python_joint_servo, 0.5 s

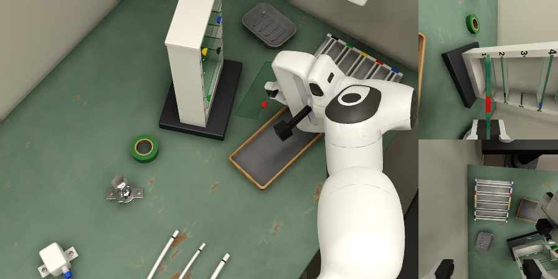R joints -12 -30 -2 133 -1 77 -13, 440 -457 326, 0 0 -100, 0 100 0, 80. L joints 55 37 11 87 -84 65 23, 521 -248 158, 90 11 -41, 42 -3 91, 4. Camera 275 304 1170, 26 -35 -90, -84 -54 -4
right.servo_j([-0.201, -0.529, -0.040, 2.323, -0.020, 1.347, -0.231])
right.gripper.move(0.080)
left.servo_j([0.956, 0.648, 0.193, 1.526, -1.474, 1.133, 0.401])
left.gripper.move(0.004)

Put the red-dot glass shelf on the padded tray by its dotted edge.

left.servo_j([0.790, 0.515, 0.295, 1.749, -1.276, 0.836, 0.222])
left.gripper.move(0.000)
